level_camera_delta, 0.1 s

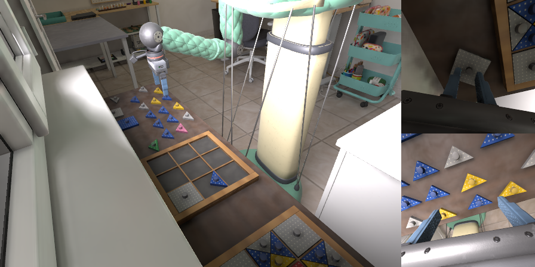R -195 429 904, 0 100 0, -42 0 91, 110. L 290 461 23, 0 100 0, -2 0 100, 28. Base. Camera 502, -4 60 80, 100 7 0

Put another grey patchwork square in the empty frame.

R500500500 L500511502 B500500500
